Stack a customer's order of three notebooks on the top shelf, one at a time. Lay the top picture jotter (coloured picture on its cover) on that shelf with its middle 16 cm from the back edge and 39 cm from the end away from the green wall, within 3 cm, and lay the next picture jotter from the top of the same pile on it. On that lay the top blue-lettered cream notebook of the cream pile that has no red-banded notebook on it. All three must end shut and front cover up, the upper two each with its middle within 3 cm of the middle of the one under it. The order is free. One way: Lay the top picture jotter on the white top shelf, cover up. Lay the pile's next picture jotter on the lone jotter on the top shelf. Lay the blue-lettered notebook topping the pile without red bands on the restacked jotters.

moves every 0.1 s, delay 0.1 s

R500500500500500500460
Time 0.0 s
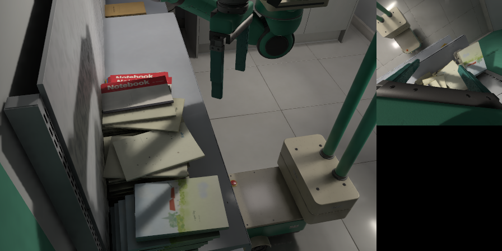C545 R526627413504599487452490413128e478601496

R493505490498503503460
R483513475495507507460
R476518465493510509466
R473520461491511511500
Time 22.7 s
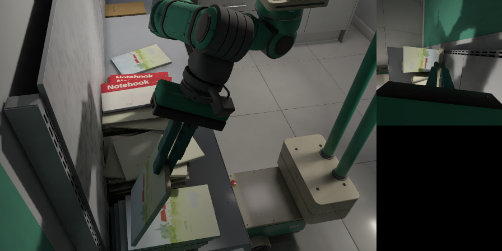C545 R489631350463590475409460490010e491607453

hold
hold
R496481516501499504500
R493465532501497508500
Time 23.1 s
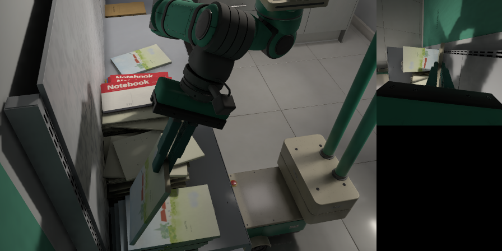C545 R489630351462589476409459490010e491606453

R492465541500496508500
R490477543500496507500
R491484546499496506500e484495543
R492489547499496505500e483500545
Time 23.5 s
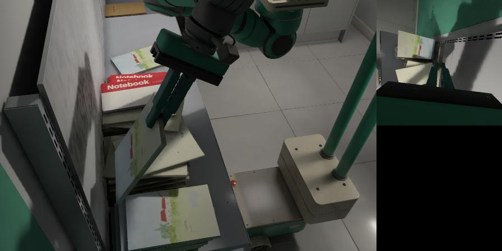C545 R485617369453584473416448485010e487598468

R491493549500497504500e484501547
R492494551500497504500e486503548
R492496552500497503500
R493498553500497503500
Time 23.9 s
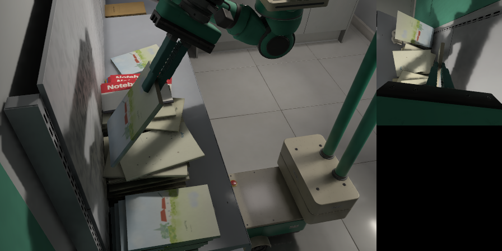C545 R481614391449580469420442481010e480599489

R493499552500497503500
R493500552500497502500e499502559
R493502553500497501500e502504561
R493501553500497502500e502511557
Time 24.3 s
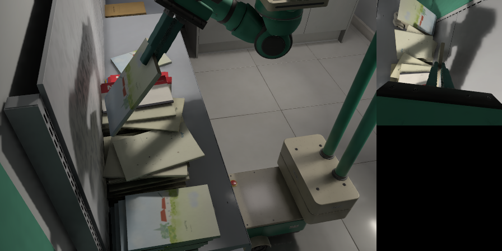C545 R478614415448578465424439478010e477601513

R492503552500497502500e508510562
R493504553500497501500e511513562
R493505553499496501500e515516562
R493507551499496501500e519519562
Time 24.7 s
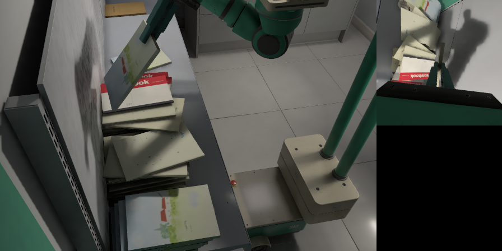C545 R475615438448577462426437474010e480606540

R494507552499497501500e520524558
R493508552499497502500e526524559
R494508552498497502500e528530556
R495509552498497503500
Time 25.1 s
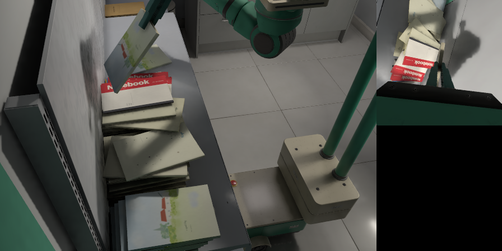C545 R472619461449574457430435472010e489617568

R495511552498498503500
R496511552498498504500e538539547
R497512551498498505500e543540545
R499513552497499506500
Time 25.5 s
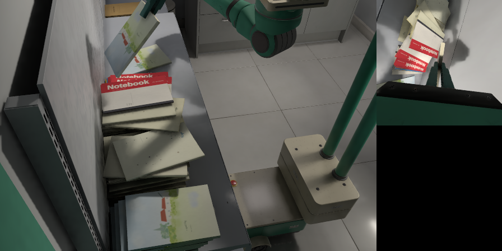C545 R470624484447570452434430471010e502635589

R498515551497499506500
R498516550498499506500
R498518549498499506500
R498520549498499507500
